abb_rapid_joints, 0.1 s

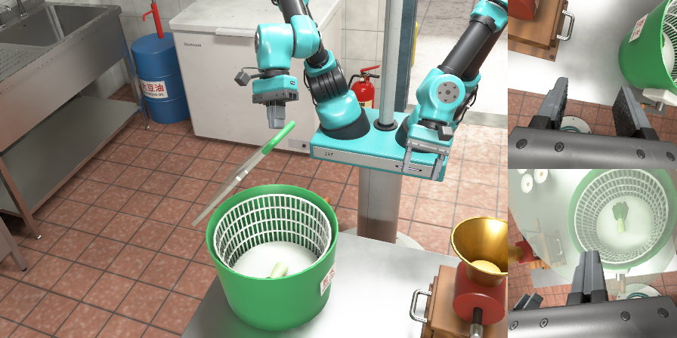R joints -25 21 90 -27 40 -136, 679 -113 443, 59 23 -78, -5 -95 -32, 0. L joints -13 11 127 -72 20 -100, 588 202 305, 61 -8 -79, 10 -98 18, 56. Camera 1537 294 1060, -69 -39 -62, -41 90 -11
T_ROB_R: MoveAbsJ [-25.0,20.7,90.4,-27.5,39.7,-135.7], vmax, fine, tool0;
T_ROB_R: g_MoveTo 0.0;
T_ROB_L: MoveAbsJ [-13.1,11.0,126.6,-71.7,20.0,-100.2], vmax, fine, tool0;
T_ROB_L: g_MoveTo 56.3;

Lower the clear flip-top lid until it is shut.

T_ROB_R: MoveAbsJ [-26.3,23.1,92.9,-29.8,35.4,-132.2], vmax, fine, tool0;
